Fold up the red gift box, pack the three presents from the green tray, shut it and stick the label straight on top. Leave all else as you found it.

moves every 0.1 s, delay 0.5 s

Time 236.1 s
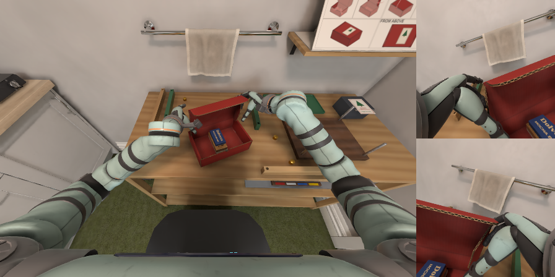C555 R532599359444581515490475596072t509482600i515592603m504541601e600598276 L481599342538582542542525413076t513519600i520398598m504461599e414605278 E500550

Rm500503501 Lm501490505
Rm500504501 Lm501490505
Rm500505502 Lm501490505
Rm500505503 Lm500491504
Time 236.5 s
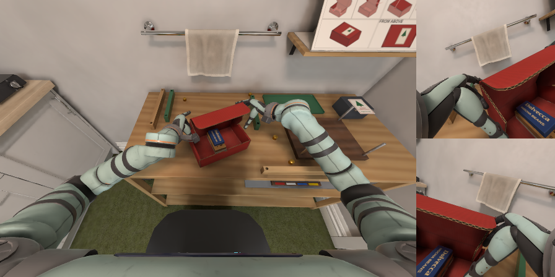C555 R533604353442581511478472593072t509482600i516594602m504539600e604599271 L484604336541583537526528407074t510517600i520398598m504463599e407603275 E500550

Ri501498501 Lm500494503
Ri501499501
hold
R498502497502500500500 L502500499502500500500
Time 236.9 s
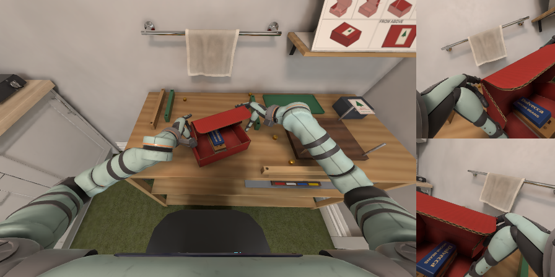C555 R533605352442581509475472593072t509482600i517594602m504539600e606599269 L484605335543583535522528407076t510517601i520398598m504459601e404602274 E500550

R499506493506500501500 L503504495506500502500
R500509490510499503500 L505507492510500504500
R501511489511499504500i500499500 L505508491511500504500
R500512490511500504500 L505508491511501504500
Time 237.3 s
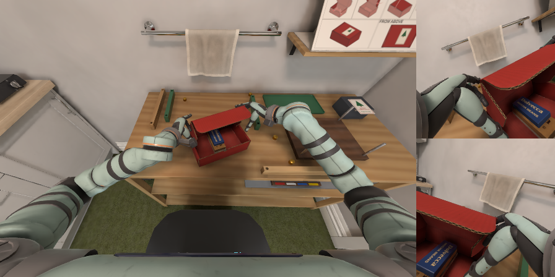C555 R533605352442581509475472593073t509482600i517595602m504541601e606599269 L484605335543583535522528407077t510517601i520398598m504457602e404602274 E500550

R500511492511500504500 L505508492510501504500e500503496
R500510493509500503500i501500500 L504507494509500503500e500502498
R499508495506500502500i501501500 L503505496507500502500
R498505497504500501500 L503502498504500502500
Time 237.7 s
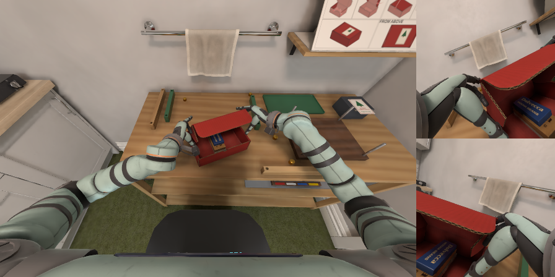C555 R534608350439577517476462589073t509482600i517594602m504541601e606602264 L484608332539581544521538410077t510517601i520398598m504456602e404604271 E500550

hold
Rm500502501
Ri500498501m500501501
hold
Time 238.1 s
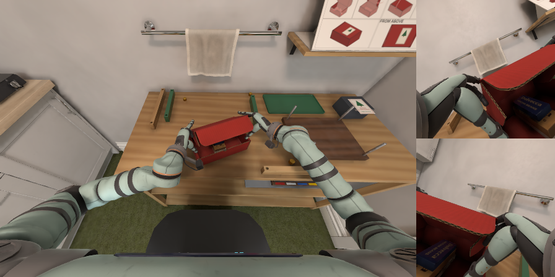C555 R536611347434570528479448583073t509482600i516593603m504541601e605607254 L486611330535576555519552416077t510517601i520398598m504455603e404606268 E500550

R498502497 L502500499
R499506493499499499500 L503503497
R501509490497499498500 L503506495
R503510489495499497500m501500500 L503506494
R506505492492498496500i501499500 L501508497500503498500m500497502
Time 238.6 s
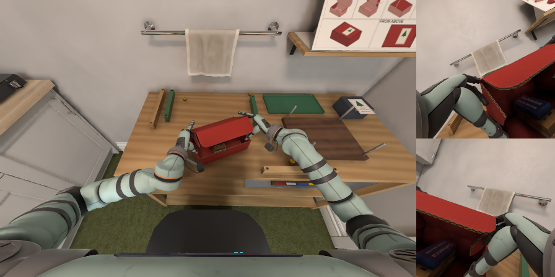C555 R536612347434569530480446582074t509482600i516595602m504542602e605608253 L486611330534575557518554418077t510517601i520398598m504455603e404606268 E500550

R508496496489495493500 L498513502499510496500m500496502
R508492500488491492500 L495517505497513494500m500496502
R507495502490487493500i500502499 L493517504496511494500m500496502e477477504
R506498501494487494500m500501501 L495515502496508496500m500496502e485484503
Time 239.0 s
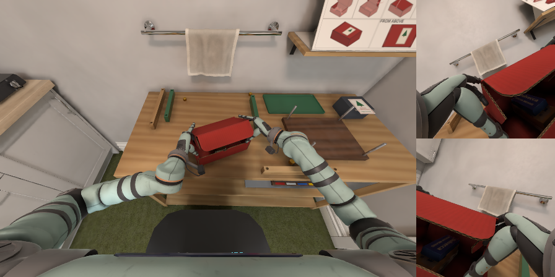C555 R537616344435571527479449583074t509482600i516594602m504543603e607607250 L487614328534575556518554418078t510517601i520398598m504454604e405608266 E500550

R504498500496491496500i499502499 L498511501m500496501e494494501
R501498499497496498500 L500508499m500497501
L500505499i499497497m500496501
Rm501500500 L501505499i499496497m499496502
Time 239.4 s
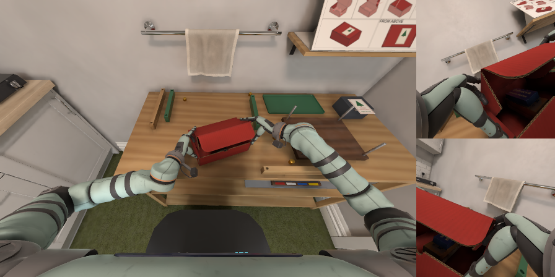C555 R540615343440580510466464587073t509482600i518592603m505542602e613600256 L486620329546574549510551414079t510517601i520398598m504452605e397602266 E500550

R499498499 L501505500i498496497
L500505501i499496497m500499501
L500505501m500499501
L500505501499500500500
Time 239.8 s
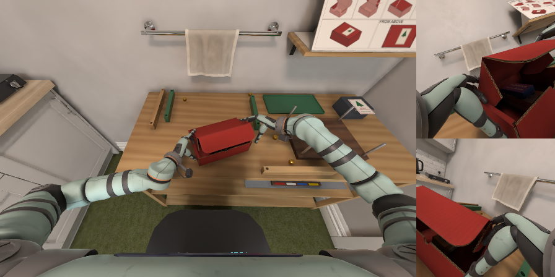C555 R542615343444583499455471584073t509482600i517593603m504542603e616593262 L485625329550574545506549413081t510517601i520396596m504448606e394599267 E500550

hold
hold
R505498502t504512505i501496502m499527503
R512494505t504518505m498530503
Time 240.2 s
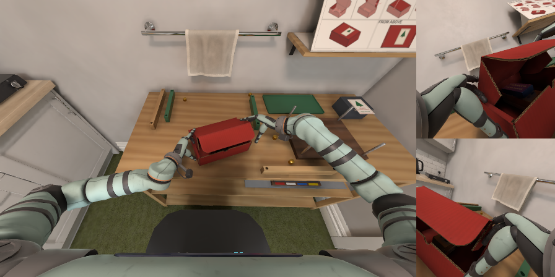C555 R542614343444583499455471584074t509482600i517593602m505542603e615593263 L485625329550574545506549413081t510517601i519391593m504447605e394599267 E500550

R518480507t503518504
R521466507
R516458506t500510500
R509456503t500501500i500497501m500499499 Lm500500501
R501457501500500499500t500501500i500498501m500500499
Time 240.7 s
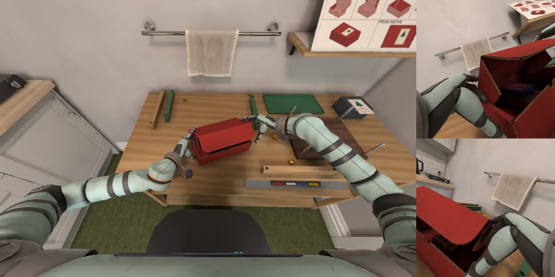C555 R543614344444583499455471584074t509483601i517593602m505545603e616593263 L485625329550574545506549413081t510517601i519390592m505446605e394599267 E500550

R493461499499501498500t500504500i500493501
R483475498498503495500t500504499i500489500m500501500
R474490497497505492500t500504500i500489500e496486518
R467503496495507489500i500490500e490491524
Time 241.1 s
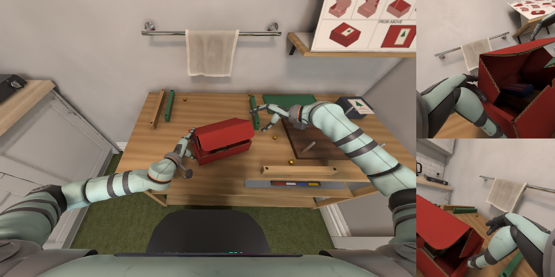C555 R550602346444583499455471584066t512502605i518589604m503571606e620585265 L485625329550574545506549413081t510517601i519390592m505446605e394599267 E500550

R463510495495508488500t500505500i500501500m500499500e484495528
R461512493496508488500t500501500i500499500m500500501
R460511490497507489500
R460510485499505490500t500498500i500496500 Lm499499501
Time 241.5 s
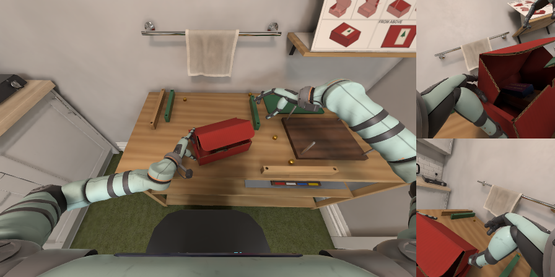C555 R548587346447585499456474586058t512506605i518581606m503571605e623574270 L485625329550574545506549413081t510517601i519389592m505446605e394599267 E500550

R459508481500503490500 Li499500500
R459508478501502491500 Lm500499501
R462507478501501492500
R476504486501500496500
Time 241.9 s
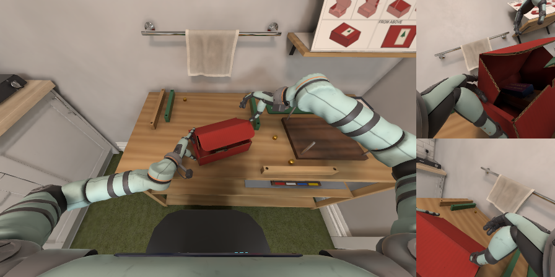C555 R533591343463593498462487592052t512509604i518575606m503571605e617571281 L485625329550574545506549413081t510517601i519389592m505446605e394599267 E500550

R492500495
R501499499500500500500 Lm499500501
hold
R502500498
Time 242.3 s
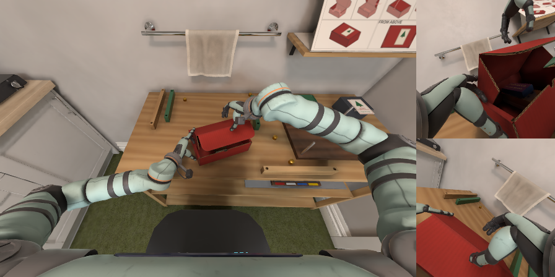C555 R516596336478597500466492594052t512508604i518572606m503572606e603572294 L485625329550574545506549413081t510517601i518389591m505446605e394599267 E500550

R503506494
R505513490501500501500 Li501500500
R505517491505500502500
R503517494510500504500
